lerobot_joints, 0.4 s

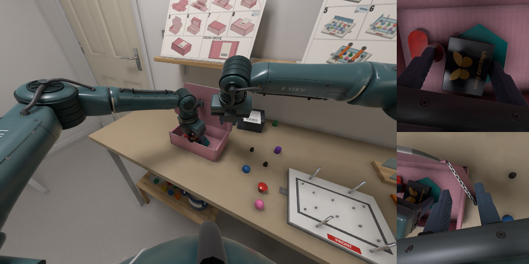R joints 108 24 -96 102 -103 88 -95, 517 -73 151, 49 -10 -87, -14 -99 4, 33. L joints 99 20 -107 81 93 -65 19, 560 50 28, 22 -14 -97, -66 -75 -4, 76. Torso joints 252. Base. Camera 115 6 412, 79 5 -62, 7 -100 0
{"right_j1.pos": 107.9, "right_j2.pos": 24.4, "right_j3.pos": -95.7, "right_j4.pos": 101.9, "right_j5.pos": -103.5, "right_j6.pos": 87.7, "right_j7.pos": -95.4, "right_grip.pos": 30, "left_j1.pos": 98.7, "left_j2.pos": 20.3, "left_j3.pos": -106.5, "left_j4.pos": 81.0, "left_j5.pos": 93.4, "left_j6.pos": -64.9, "left_j7.pos": 19.4, "left_grip.pos": 69, "t1.pos": 251.9, "forward.pos": 0.0, "left.pos": 0.0, "turn_left.pos": 0.0}

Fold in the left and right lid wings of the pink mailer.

{"right_j1.pos": 107.9, "right_j2.pos": 24.4, "right_j3.pos": -95.8, "right_j4.pos": 101.8, "right_j5.pos": -103.4, "right_j6.pos": 87.8, "right_j7.pos": -95.4, "right_grip.pos": 37, "left_j1.pos": 99.2, "left_j2.pos": 20.7, "left_j3.pos": -106.5, "left_j4.pos": 81.8, "left_j5.pos": 93.2, "left_j6.pos": -65.3, "left_j7.pos": 19.9, "left_grip.pos": 69, "t1.pos": 251.5, "forward.pos": 0.0, "left.pos": 0.0, "turn_left.pos": 0.0}
